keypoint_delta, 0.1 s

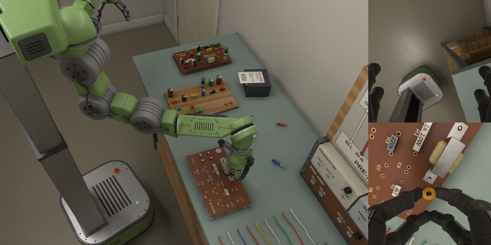R 190 1040 605, 6 100 -5, 65 0 76, 12, tips 18 -14 146, 18 14 146, -18 6 146, -18 -5 146. L -367 934 1464, 0 100 0, 100 0 -2, 126, tips 18 74 147, 18 -74 147, -18 -74 147, -18 74 147. Base. Camera 1124, -1 77 63, 100 1 0

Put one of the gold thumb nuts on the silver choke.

R500509501508499510492499491t500508497i500489496m500489495r500512495 L500500500 B500500500
